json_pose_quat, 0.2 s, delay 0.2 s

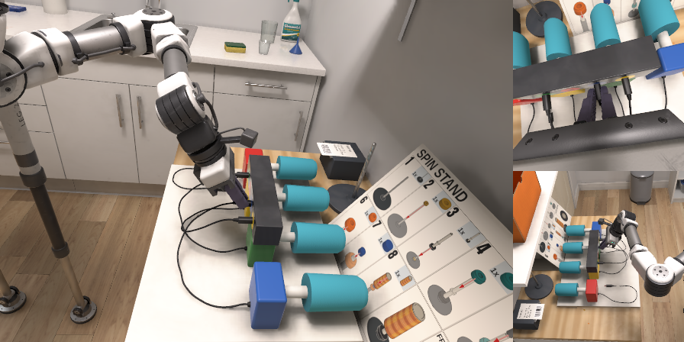R 725 -4 135, 53 10 -84, 18 -98 0, 11. Camera 756 -500 553, -2 82 -57, 99 11 13
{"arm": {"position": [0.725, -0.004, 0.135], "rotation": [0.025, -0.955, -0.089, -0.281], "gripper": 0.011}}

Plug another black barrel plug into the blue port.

{"arm": {"position": [0.724, -0.003, 0.136], "rotation": [0.025, -0.955, -0.089, -0.283], "gripper": 0.030}}
